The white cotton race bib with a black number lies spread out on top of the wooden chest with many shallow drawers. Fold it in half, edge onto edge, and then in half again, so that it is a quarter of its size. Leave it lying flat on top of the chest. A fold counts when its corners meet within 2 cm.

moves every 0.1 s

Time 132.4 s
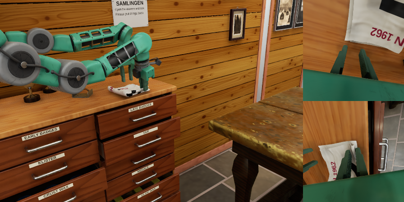C519 R488587534499594535566527430018e437540434 L466583561500600500420500440034e386520510

hold
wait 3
R500499500
R500498499
R500497499
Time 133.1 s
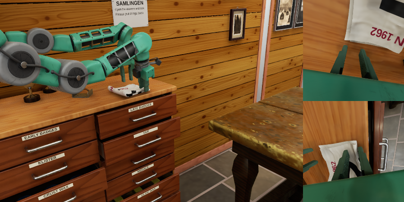C519 R488587534499594535566527430026e437540434 L466583561500600500420500440034e386520510

R500496499
R500493498
R500489497
R500486494
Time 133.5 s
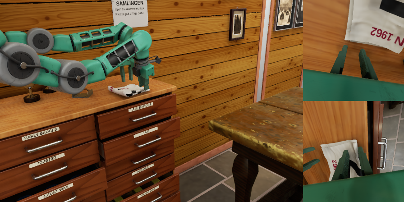C519 R488584534499594535566527430026e437540434 L466583561500600500420500440034e386520510

R500483493
R501481493
R501483494
R500486495
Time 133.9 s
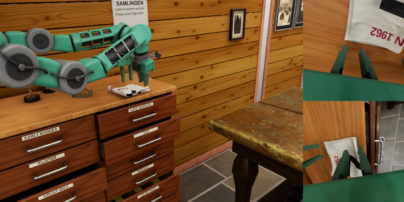C519 R489578531499593535566527430026e437540433 L466583561500600500420500440034e386519510

R500490496
hold
hold
hold
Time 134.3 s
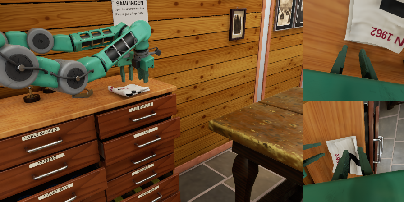C519 R489575530499594535566527430026e437540433 L466583561500600500420500440034e386520510

R500498500499500500516 L500499500500500500514
R499497499500500500531 L499497500500500500528
R499493498 L499495501
R499492497500500501540 L498492501500500500540
